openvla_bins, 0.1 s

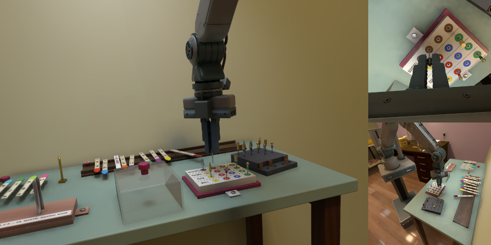R 65 59 616, 8 98 16, 87 0 -49, 7. Camera 232, -8 -98 -16

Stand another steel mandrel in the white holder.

128 131 128 128 128 128 0
